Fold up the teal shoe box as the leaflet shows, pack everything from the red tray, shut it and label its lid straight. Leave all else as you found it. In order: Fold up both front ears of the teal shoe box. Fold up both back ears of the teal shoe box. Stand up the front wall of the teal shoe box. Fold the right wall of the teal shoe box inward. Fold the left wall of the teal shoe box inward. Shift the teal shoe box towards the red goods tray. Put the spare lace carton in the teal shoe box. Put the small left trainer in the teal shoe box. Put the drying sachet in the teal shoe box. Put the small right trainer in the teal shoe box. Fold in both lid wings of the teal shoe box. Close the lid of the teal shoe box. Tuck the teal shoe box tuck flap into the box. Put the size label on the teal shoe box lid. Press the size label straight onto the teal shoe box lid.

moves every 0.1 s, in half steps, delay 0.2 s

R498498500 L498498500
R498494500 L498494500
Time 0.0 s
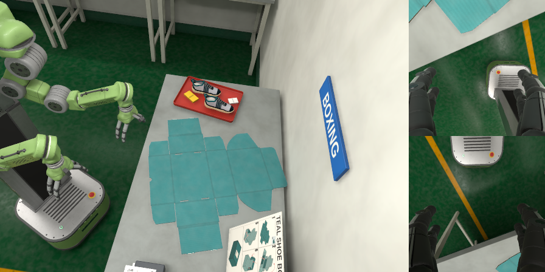C554 R386766381500600500551500586126t518426647i518574647m482574647r482426647e314731381 L433777461500600500449500414126t518574647i518426647m482426647r482574647e359735465

R498484500e500486500 L498482500e500484500
R498468500e500470500 L498468500e500470500
R498454500e500458500 L498454500e500458500
R496448500e500454500 L496446500e500452500
R496450500e500456500 L498448500e500452500
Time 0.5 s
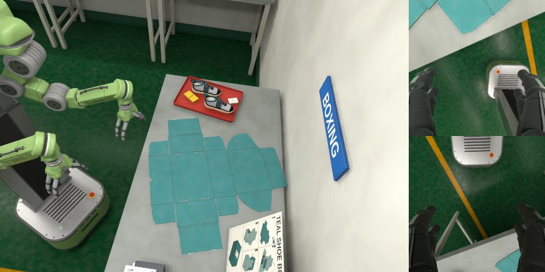C554 R386761381500600500551500586126t518426647i518574647m482574647r482426647e314727381 L433772461500600500449500414126t518574647i518426647m482426647r482574647e359732465

R498452500e500456500 L498452500e500454500
R498454500e500456500 L498454500e500454500
R498452500e500456500 L498452500e500452500
R498452500e500456500 L498452498e500454500
R498452500e500456500 L498452498e500454500
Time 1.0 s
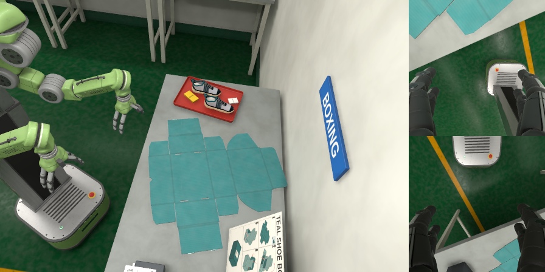C554 R386747381500600500551500586126t518426647i518574647m482574647r482426647e314712381 L433758461500600500449500414126t518574647i518426647m482426647r482574647e359717465

R496458498e500456500 L498460500e500458500
R496470498e500468500 L496472500e498468500
Re498484500 L496486500
L498496500
hold
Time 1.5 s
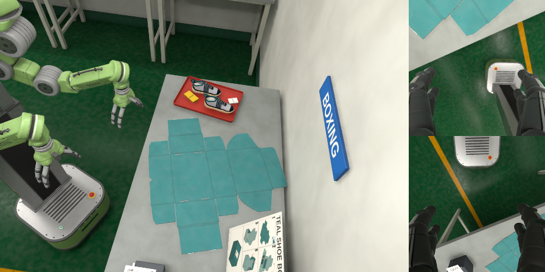C554 R386738381500600500551500586126t518426647i518574647m482574647r482426647e314703381 L433749461500600500449500414126t518574647i518426647m482426647r482574647e359708465

hold
hold
B501500501
B506501507
B516502518
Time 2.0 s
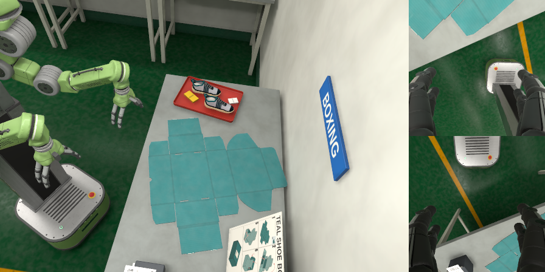C554 R386738381500600500551500586126t518426647i518574647m482574647r482426647e314703381 L433749461500600500449500414126t518574647i518426647m482426647r482574647e359708465

R502500500 B527504532
B538506544
B546508554
B551508559
B553509563
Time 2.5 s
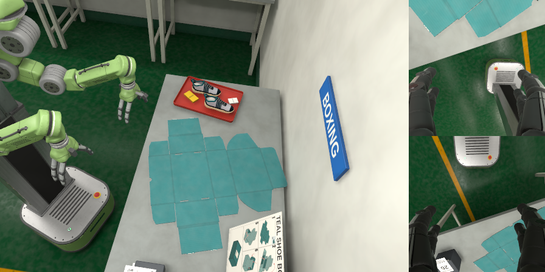C554 R401738385501600500542500591126t518426647i518574647m482574647r482426647e328703378 L441749470500600500458500409126t518574647i518426647m482426647r482574647e366708466

B553509562
B549509558
B543507551
B535506542
B525504530
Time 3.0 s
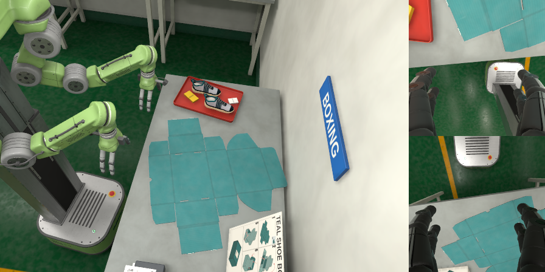C554 R438738399500600500521500598126t518426647i518574647m482574647r482426647e365703376 L457749491500600500479500402126t518574647i518426647m482426647r482574647e384708470

B514502516
hold
hold
hold
hold
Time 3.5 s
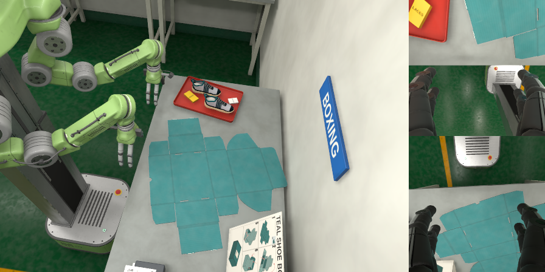C554 R448738407500600500514500599126t518426647i518574647m482574647r482426647e381703378 L461749499500600500486500401126t518574647i518426647m482426647r482574647e390708473

hold
hold
hold
hold
hold
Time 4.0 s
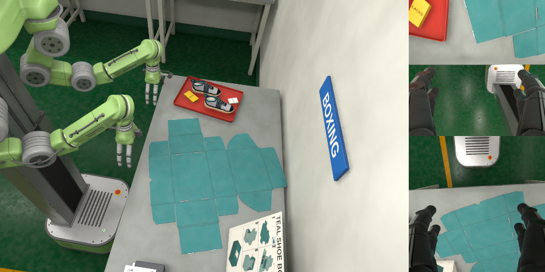C554 R448738406500600500514500599126t518426647i518574647m482574647r482426647e381703378 L461750499500600500486500401126t518574647i518426647m482426647r482574647e391708473

hold
hold
hold
hold
hold
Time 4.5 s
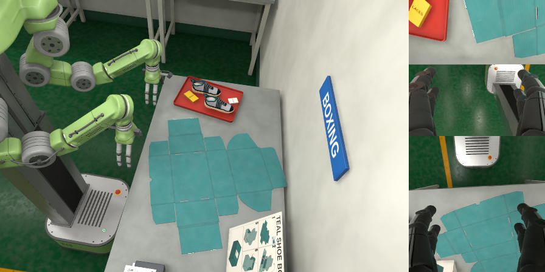C554 R447738406500600500514500599126t518426647i518574647m482574647r482426647e381703378 L460749499500600500486500401126t518574647i518426647m482426647r482574647e391708473

hold
hold
hold
hold
hold
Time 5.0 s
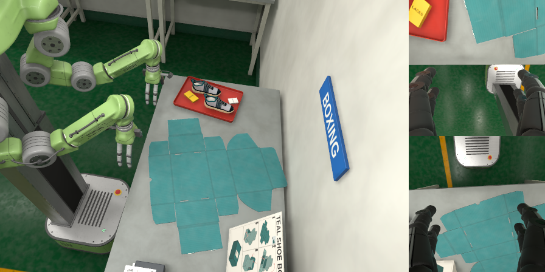C554 R448738406500600500514500599126t518426647i518574647m482574647r482426647e381703378 L460749499500600500486500401126t518574647i518426647m482426647r482574647e391708473

hold
hold
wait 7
R506504488496496498500t500503500i500498500m500498500r500502500 L498500496500504500500t500497500i500503500m500503500r500497500
R517512474488492496500t500508500i500492500m500492500r500508500 L500504494500508500500t500492500i500509500m500509500r500491500
R537524451478484495500t500512500i500488500m500488500r500512500 L502508490500514500500t500488500i500512500m500512500r500488500
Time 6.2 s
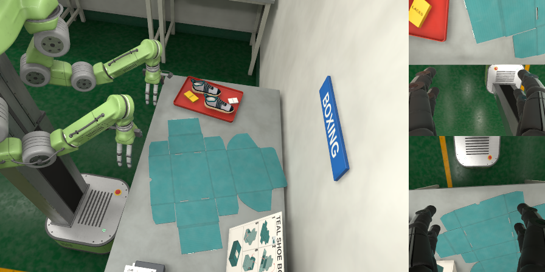C554 R448738405500600499513501599126t518427647i518573647m482573647r482427647e381703378 L460749498500600500485500401126t518573647i518427647m482427647r482573647e391708473

R554536431470478493500t500511500i500489500m500489500r500511500 L504510488498520498500t500489500i500511500m500511500r500489500
R568542414462472491500t500508500i500489500m500489500r500511500e514512502 L506514484498524498500t500492500i500511500m500511500r500489500e504520500
R575544402456466491500t500506500i500489500m500489500r500511500 L506516482498528498500t500494500i500511500m500511500r500489500
R579534398450462493500t500504500i500489500m500489500r500511500 L505518480498530498500t500495500i500511500m500511500r500489500
R583520396446458495500t500505500i500489500m500489500r500511500 L505518480496532498500t500495500i500511500m500511500r500489500
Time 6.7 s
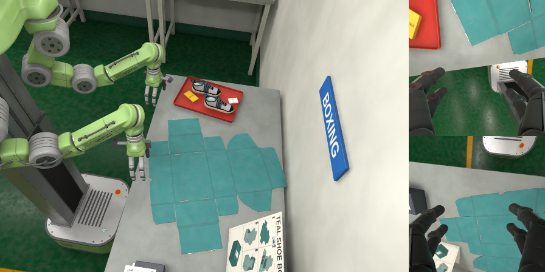C554 R461747389507597476495525597102t518441647i518558647m482558647r482442647e386705379 L462752496500600499470499405101t518559647i518442647m482442647r482558647e391710473

R585508396444456497500t500507499i500489497m500489497r500511497 L505520480496534498500t500493499i500511496m500511496r500489496
R587500398442454500500t500508500i500489493m500489493r500511493 L505520480498534498500t500492499i500511492m500511492r500489492
R591488402438450504500t500509500i500488488m500488488r500512488 L505520478498536498500t500491500i500512487m500512487r500488487
R596476405434448508500t500509497i500488486m500488486r500512486 L505522476496538498500t500491497i500512487m500512487r500488487
R600464415430446514500t500509493i500496493m500496493r500504493 L505522474496540498500t500491493i500504493m500504493r500496493
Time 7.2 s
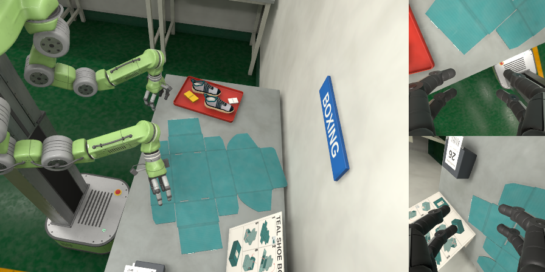C554 R485750361525575439463566566074t518451647i518540643m482540643r482460643e394709379 L464758490501600496442498418073t518549646i518460642m482460642r482540642e391715472

R600456427426444518500t500508491i500497495m500497495r500503495 L505524474498542496500t500491490i500504496m500504496r500496496
R603448443422442520500t500510488i500498498m500498498r500502498 L505524476498544496500t500489487
R599446457423442522500t500511495i500496498m500496498r500504498 L503524476496544496500t500488495i500508497m500508497r500492497
R595446474421444524500t500511500i500486494m500486494r500514494 L503522476496542496500t500502501i500500499m500501499r500500499
R590450490421446526500t500497502i500500499m500500499r500500499 L503524474498542496500t500502500i500499500r500501500
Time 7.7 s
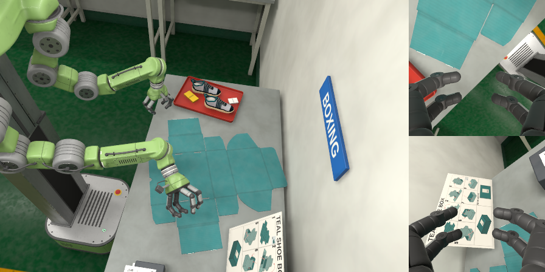C554 R513738342552535422435575491049t518466635i518531631m482531631r482469631e403711378 L466764484501600493416497446048t518533634i518469631m482469631r482531631e392719472

R584456508421448528500t500498495 L503524476498542496500t500500496
R581464520419448528500t500499494i500505502m500505502r500495502 L503522476496542496500t500495497i500505499m500504499r500495499
R573474534419448528500t500502496i500503501m500503501r500497501 L503522476496542496500t500490497i500515494m500515494r500485494
R563484544419450528500t500501499 L501522478498542494500t500500499i500501500m500500501r500499500
R555494553419450528500t500500499 L501522478498542494500t500501498i500495501m500495501r500505501
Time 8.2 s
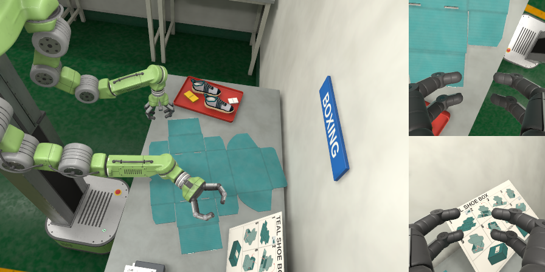C554 R539726344583499445446518418043t518470631i518529630m482529630r482471630e410712374 L468772477501599490401500486038t518528632i518475629m482475629r482525629e392724471

R545508557419450528500 L499520480498540494500t500504499i500491503m500491503r500509503
R529516551431456524500 L500516482498534494500m500495501
R517520546444464517500 L500514486498528496500
R511520542450468515500 L500512488498524496500
R507520536458472513500 L500510490498520498500
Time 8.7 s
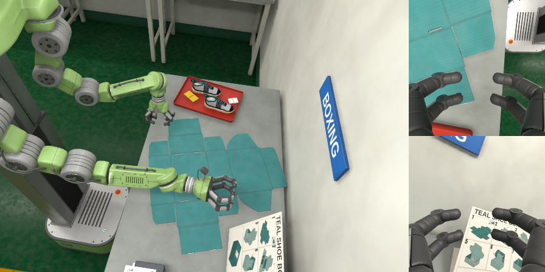C554 R550727357598495481481456412044t518470630i518530630m482530630r482470630e412715370 L468776472502599488402504517043t518530630i518471630m482471630r482529630e391727470

R501520524466478511500e498538494 L500508492498516498500e504518500
R495516520472482509500 L498508492500514498500
R495514524472480507500 L498506494500512498500
R495512522472482507500 L498504494500512498500
R497516520474484507500 L498506494498512498500
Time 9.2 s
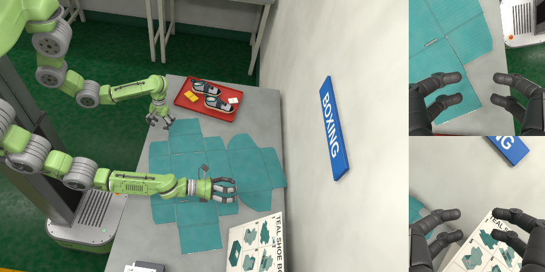C554 R551734365600502502503428430044t518470630i518530630m482530630r482470630e412724368 L469779470502599486406506534044t518530630i518470630m482470631r482529630e391730470

R493530526464476511500 L498508492498518496500
R483552538444462515500 L500514486498528496500
R467574543430448520500 L500518482500536494500
R453586537425442522500 L500520482498540492500
R441592528425440522500 L500518482498540492500
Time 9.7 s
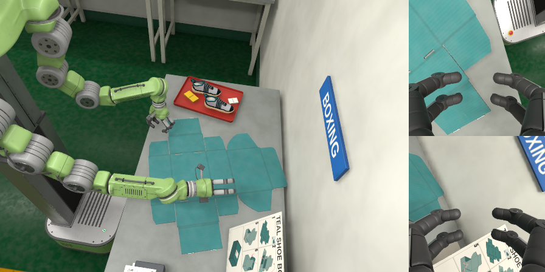C554 R549743374596517523525410465044t518470630i518530630m482530630r482470630e412725367 L469782467502599485414509550044t518530630i518470630m482470631r482529630e391731470

R428596518429438524500 L498518484498540492500
R418596506431436524500 L498518486498540492500
R410594494435434526500 L498518486498538492500
R401590481439432528500 L500518486500536492500
R395578465443432528500 L498518486500536492500
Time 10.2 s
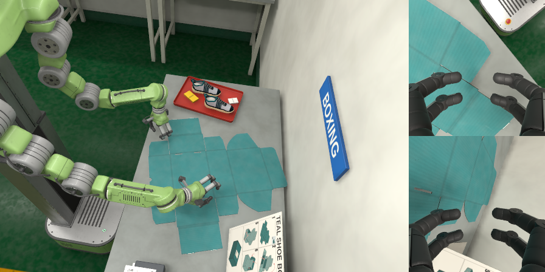C554 R528772379564562546538423551044t518470630i518530630m482530630r482470630e412725363 L469788462502598482442516579044t518530630i518470630m482470631r482529630e390734469

R391568455447432529500 L498516488498536492500
R391558447451432531500 L498514490498534492500
R392548443455434531500 L498514492500532492500
R402536443461440531500 L498512494500528494500
R419524450469452527500 L498510496500522496500
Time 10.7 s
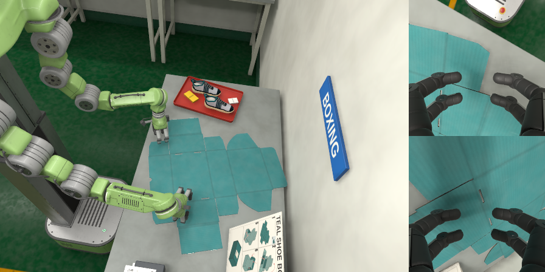C554 R502789369523590537510460591044t518470630i518530630m482530630r482470630e413724361 L469792460503598480468520593044t518530630i518470630m482470631r482529630e390735469

R445514465480466519500 L498506496500516496500
R465510481488480512500 L498504498
R486502490 L498502500498502498500
hold
R498498500 L498498500500500500500
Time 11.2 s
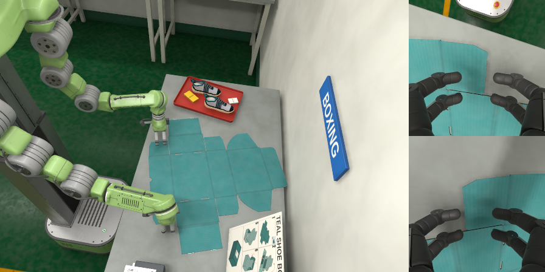C554 R486795358497598521483479596044t518470630i518530630m482530630r482470630e413724361 L469794459503598480483520596044t518530630i518470630m482470631r482529630e390736469

hold
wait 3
R498498502 L498498500
hold
L496498500
hold
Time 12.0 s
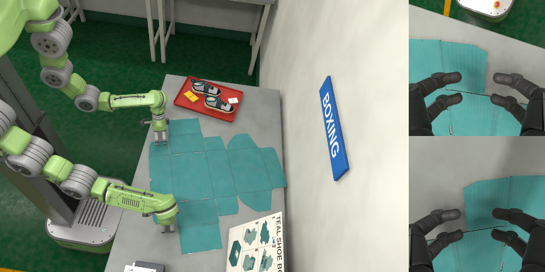C554 R486794358497598521483479596044t518470630i518530630m482530630r482470630e413724361 L469794459503598479483521596044t518530630i518470630m482470631r482529630e389736469

hold
R494508500 L496510496
R490520500 L494522492
R490526500 L494526490
R492524500 L496522492
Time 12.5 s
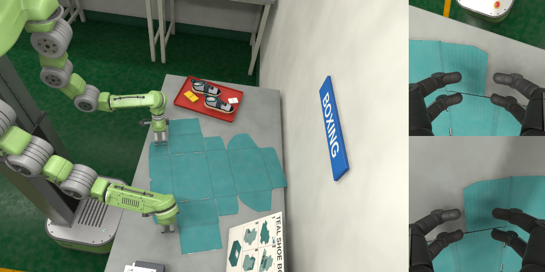C554 R486796359497598521484479596044t518470630i518530630m482530630r482470630e413724361 L468796458503598479483521596044t518530630i518470630m482470631r482529630e389736469

R494518502 L496518494
R496514504 L498514496
hold
Rt500500501
Rr500499501
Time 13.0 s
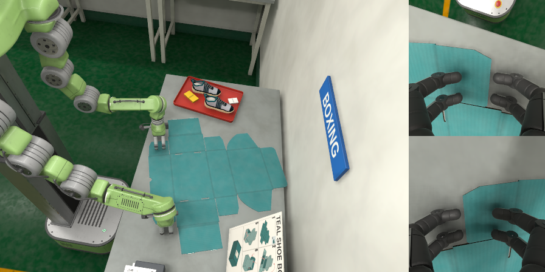C554 R485801359497598521483479596044t518470630i518530630m482530630r482471630e412725361 L468801456504598480483521596043t518530630i518470630m482470631r482529630e388737469

Lt500500501r500501501
hold
R496502506t500499501 L498502496
R496502508 L498502492r500502501
R496502510t500499501r500499501 L500502490
R496502512 L500502490
R496502512 L498502490
